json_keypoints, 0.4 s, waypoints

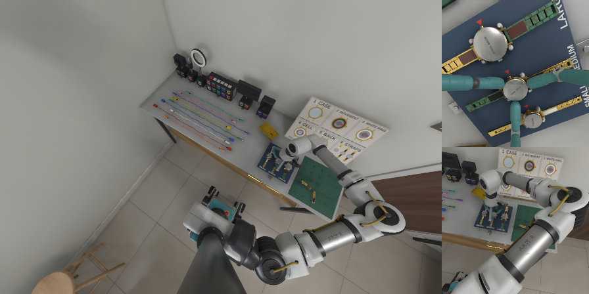R 543 -176 3, 0 0 -100, -50 86 0, 37, tips 0 -24 167, 21 13 167, -22 13 168. Base. Camera 137 20 951, 31 18 -93, 49 -87 -1
{"arm": {"points": [543.3, -176.3, 123.0, 557.4, -200.5, 2.9, 529.0, -151.5, 3.1], "thumb": [0.0, -24.4, 167.4], "index": [21.3, 12.6, 166.9], "middle": [-21.6, 12.7, 167.7]}, "base": [0.0, 0.0, 0.000]}

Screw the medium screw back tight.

{"arm": {"points": [542.5, -175.7, 122.4, 571.0, -173.8, 2.3, 513.8, -177.9, 2.4], "thumb": [0.0, -25.3, 167.4], "index": [21.2, 12.5, 167.9], "middle": [-21.9, 12.7, 167.8]}, "base": [-0.1, 0.1, 0.000]}
